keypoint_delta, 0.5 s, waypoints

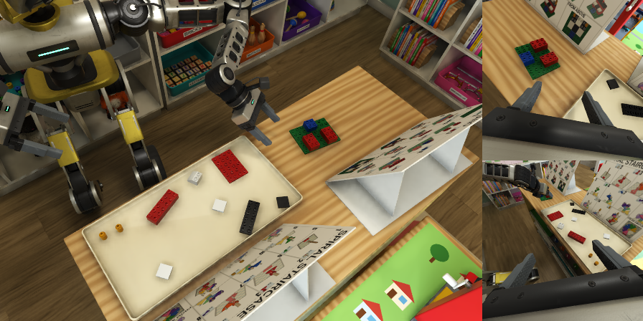R -376 663 496, 82 57 5, 19 -19 -96, 110. L 115 814 642, 68 70 -22, -30 0 -95, 78. Camera 902, 3 83 55, 100 -4 0

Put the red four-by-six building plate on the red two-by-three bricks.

L422510481400502453491501392
